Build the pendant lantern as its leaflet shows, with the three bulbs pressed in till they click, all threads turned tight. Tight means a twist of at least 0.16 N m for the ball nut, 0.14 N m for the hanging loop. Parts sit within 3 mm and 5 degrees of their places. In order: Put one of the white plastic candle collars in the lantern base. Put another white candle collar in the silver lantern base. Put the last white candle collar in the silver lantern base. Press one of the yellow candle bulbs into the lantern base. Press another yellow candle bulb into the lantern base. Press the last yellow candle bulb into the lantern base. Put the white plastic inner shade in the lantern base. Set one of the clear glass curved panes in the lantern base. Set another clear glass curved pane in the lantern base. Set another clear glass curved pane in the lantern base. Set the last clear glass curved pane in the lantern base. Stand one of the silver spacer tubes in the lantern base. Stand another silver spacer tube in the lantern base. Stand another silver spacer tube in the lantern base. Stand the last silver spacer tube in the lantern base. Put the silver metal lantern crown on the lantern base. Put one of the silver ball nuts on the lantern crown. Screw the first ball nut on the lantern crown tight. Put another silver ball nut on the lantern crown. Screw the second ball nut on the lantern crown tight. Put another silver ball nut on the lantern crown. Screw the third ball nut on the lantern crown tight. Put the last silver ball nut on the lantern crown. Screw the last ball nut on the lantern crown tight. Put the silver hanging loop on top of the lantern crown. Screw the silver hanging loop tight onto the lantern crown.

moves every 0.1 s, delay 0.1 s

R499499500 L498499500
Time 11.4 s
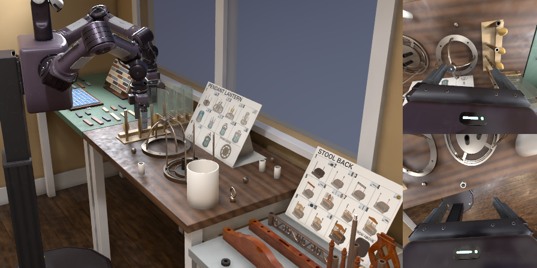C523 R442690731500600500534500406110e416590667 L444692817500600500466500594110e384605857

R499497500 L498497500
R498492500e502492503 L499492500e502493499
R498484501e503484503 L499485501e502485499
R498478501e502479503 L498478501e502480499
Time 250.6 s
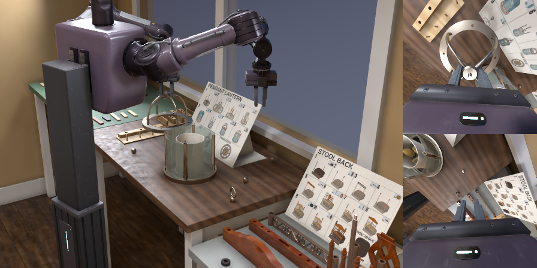C523 R557661702500600500600500500018e533575633 L465680798500600500597500477035e395584789

L514462468500499499500e512476490
L517474459e519479488
L520485453500499500500e525488489
L521493451500499500500e530495489
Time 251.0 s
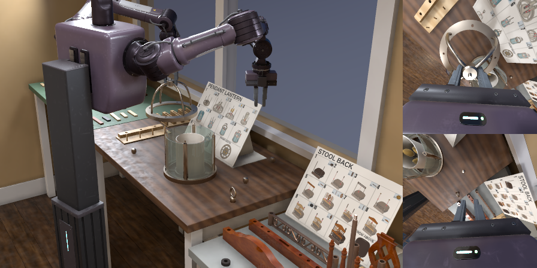C523 R557661702500600500600500500018e533575633 L471666783501600501598500479035e401575785

L521496452500499500500e531490485
L521497452500499500500e532490482
L521497452500498499500e533497482
L520500452e533503483
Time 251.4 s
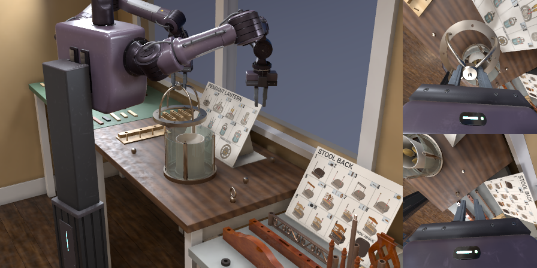C523 R557661702500600500600500500018e533575633 L481665764500600501598500481035e411572780

L518502455500499500500e532504482
L514504465
L509506476
L503503488
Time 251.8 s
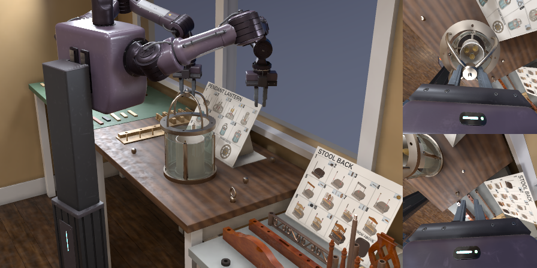C523 R557661702500600500600500500018e533575633 L490667743500600501599500483035e426574771

L499500497
hold
hold
hold
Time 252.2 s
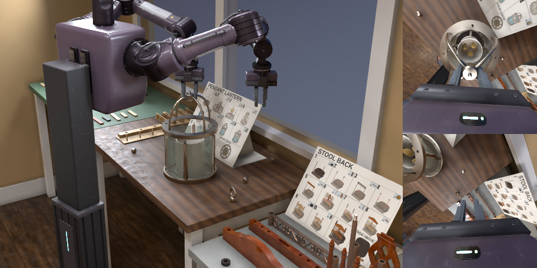C523 R557661702500600500600500500018e533575633 L490668741500600501599500483035e426574771

hold
hold
hold
hold
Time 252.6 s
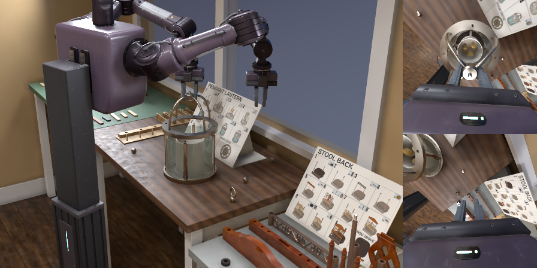C523 R557661702500600500600500500018e533575633 L491668741500600501599500483035e426574771

hold
L498498500
L498499500
L498505500500499499500
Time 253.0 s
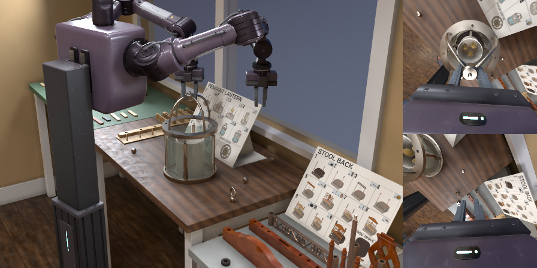C523 R557661702500600500600500500018e533575633 L491668741500600501599500483035e426574771

L497511500
L497512501
L498509501
L498507499
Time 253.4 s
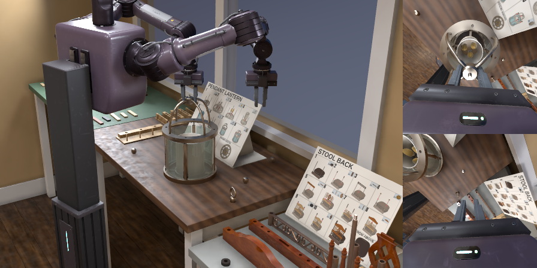C523 R557661702500600500600500500018e533575633 L490673742501600501599499484035e426577772

L498505499
L498506499500500500500
L498505499
L498503500
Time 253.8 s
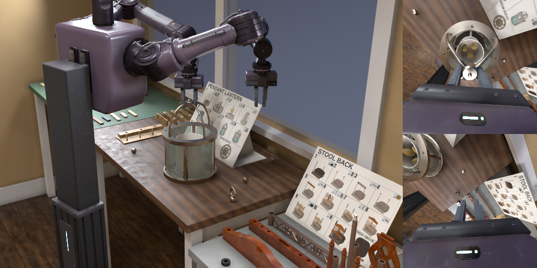C523 R557661702500600500600500500018e533575633 L490676742500600501599500484035e428579772

hold
hold
hold
hold
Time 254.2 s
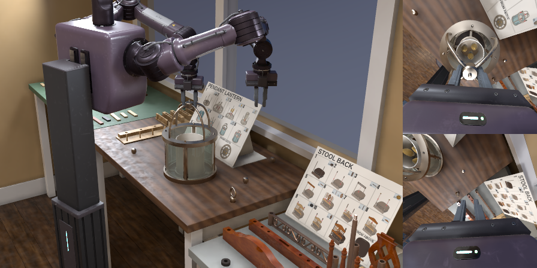C523 R557661702500600500600500500018e533575633 L490677742500600501599500484035e428579772

L498500499500499500515
hold
hold
hold
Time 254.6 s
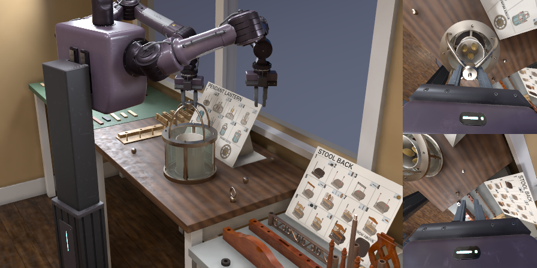C523 R557661702500600500600500500018e533575633 L490677742500600501599500484035e428580772

hold
hold
L499496500
L498481500
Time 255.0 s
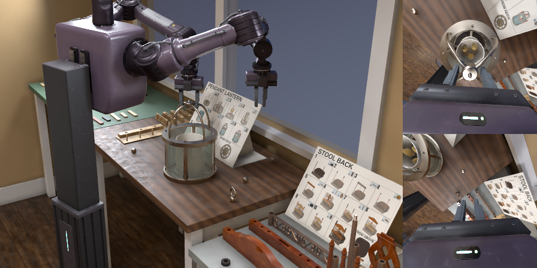C523 R557661702500600500600500500018e533575633 L490677742500600501599500485050e428579772

L496468501500500499492
L490468506500497500500e486482502
L482475512500494500500e481479503
L470490521499490500500e472485511
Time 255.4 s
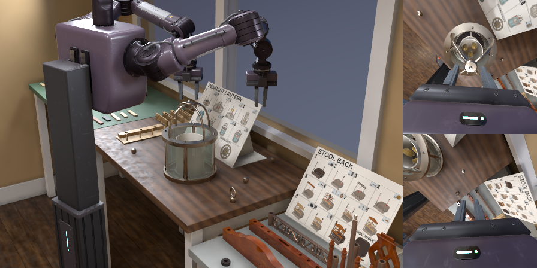C523 R557661702500600500600500500018e533575633 L488665743501600501599499488048e421571773

L461504528499486500500e466498520
L459515530500485500500e466509522
L461523528500486500500e469514520
L464530525500487500500e473520519
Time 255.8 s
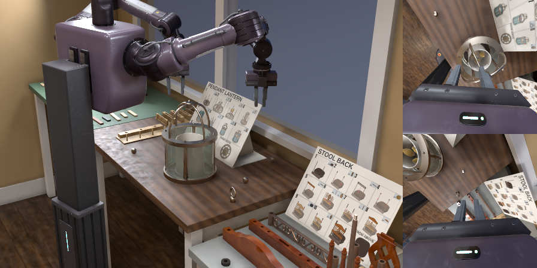C523 R556661702500600500600500500018e533575633 L472669756501600501600499508042e405573783

L468535522500488500500e477525517
L470538521500489501500
L471540520500489500500
L472540520500489500500
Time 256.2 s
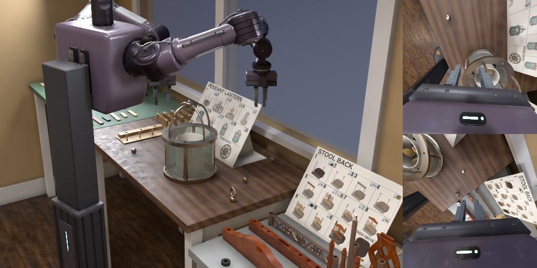C523 R557661702500600500600500500018e533575633 L458685766500600500596500526042e394584789

L471540520500490500500
L471540520500490500500e476533508
L471540520500490500500e475536506
Re500499504 L471540520501490500500e475533503
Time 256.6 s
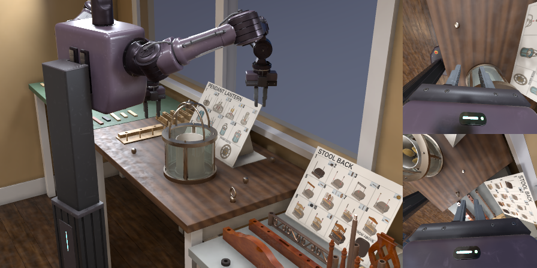C523 R557661702500600500600500500018e533575633 L446703775500600500591500542042e383597793

Re500498505 L472540520501490499500e477529501
L472540520500490499500
L473540519500490500500e483523498
L473540518500490500500e484526496
